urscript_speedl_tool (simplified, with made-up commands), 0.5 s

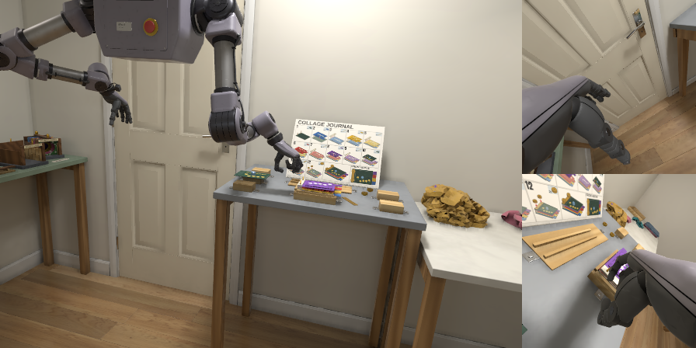R 127 319 1318, 0 100 0, 100 0 -1, 19, tips 16 23 108, 23 71 110, 5 43 74, -11 40 66, -27 38 59. L -608 184 1523, 0 100 0, -26 0 -97, 96, tips 15 12 123, 26 -105 124, 5 -106 125, -16 -106 122, -40 -102 103. Base. Camera 400, 2 24 97, 100 -7 0

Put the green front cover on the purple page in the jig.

right: speedl(in_tool([0.105, -0.094, 0.005, 0.01, -0.01, -1.05]), a=5)
right: rq_move(203)
right: set_thumb([0.000, 0.000, 0.000])
right: set_index([0.000, 0.000, 0.000])
right: set_middle([0.000, 0.000, 0.000])
right: set_ring([0.000, 0.000, 0.000])
right: set_little([0.000, 0.000, 0.000])
left: speedl(in_tool([0.000, 0.000, 0.000, 0.00, 0.00, 0.00]), a=5)
left: rq_move(0)
left: set_thumb([0.000, 0.000, 0.000])
left: set_index([0.000, 0.000, 0.000])
left: set_middle([0.000, 0.000, 0.000])
left: set_ring([0.000, 0.000, 0.000])
left: set_little([0.000, 0.000, 0.000])
set_base([0.000, 0.000, 0.000])
